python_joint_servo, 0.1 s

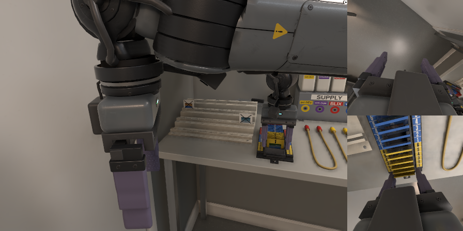R joints 48 47 -114 111 -41 -44 -109, 199 -216 51, 0 0 -100, -93 36 0, 56. L joints 20 -5 1 85 -17 -106 17, 539 199 221, 0 0 -100, 0 -100 0, 94. Torso joints 786. Base. Camera 487 438 397, 4 -94 -34, -100 -2 -6
right.servo_j([0.835, 0.824, -1.998, 1.940, -0.716, -0.772, -1.907])
right.gripper.move(0.056)
left.servo_j([0.352, -0.079, 0.017, 1.491, -0.291, -1.854, 0.291])
left.gripper.move(0.094)
torso.move(0.786)
base.move(0.000, 0.000, 0.000)

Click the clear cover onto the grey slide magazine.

right.servo_j([0.854, 0.847, -1.987, 1.990, -0.762, -0.782, -1.874])
